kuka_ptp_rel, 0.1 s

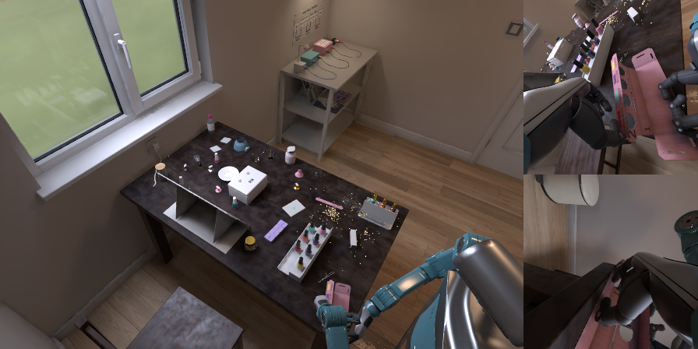R joints 7 27 -51 115 15 -33 -63, 369 -5 753, 76 14 -63, -18 98 0, 22, tips 17 21 106, 17 72 108, 6 43 74. L joints 46 19 -53 104 40 -80 5, 449 21 830, -7 11 -99, -57 81 13, 10, tips 17 -27 106, 18 -61 107, 6 -44 74. Torso joints 286. Base. Camera 454 541 2058, 31 -64 -71, -90 -44 0

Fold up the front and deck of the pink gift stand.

R: GRIP(24.3)
L: PTP_REL {A1 -1.21, A2 0.53, A3 -0.05, A4 1.86, A5 -1.08, A6 0.31, A7 1.22}
L: GRIP(4.3)
L: SET_thumb({thumb_x 0.0, thumb_y 1.4, thumb_z -0.2})
